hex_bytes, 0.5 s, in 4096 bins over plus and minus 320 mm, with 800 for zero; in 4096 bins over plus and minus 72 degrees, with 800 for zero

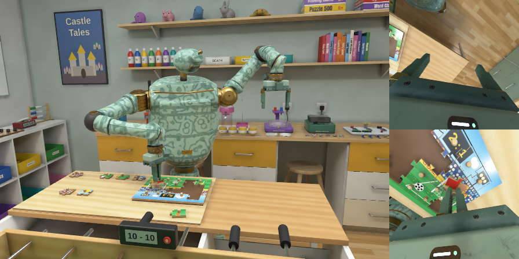R -180 484 1232, 1 100 0, -60 0 -80, 11. L 385 196 1409, 0 100 0, 99 0 15, 110. Base. Camera 555, -1 21 98, 100 2 0

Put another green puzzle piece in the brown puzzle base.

96B6B58068037FC3CAFFF800800800800800800000800800800
